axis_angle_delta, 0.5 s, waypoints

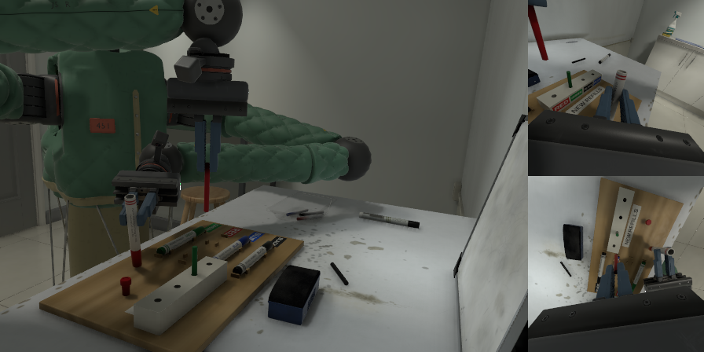R 800 33 206, -1 1 -100, -42 -91 0, 7. L 724 -62 107, 87 -42 -24, -44 -90 0, 15. Base. Camera 1359 -171 320, -86 46 -22, 46 89 5

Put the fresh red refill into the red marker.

right position: -3.7 -10.5 3.3; rotation: 0.43 0.87 -0.23 12.5; gripper: 0.6
left position: 0.0 -0.2 -0.1; rotation: 0.84 0.52 0.11 0.1; gripper: 0.0
base: 0.0 0.0 0.0
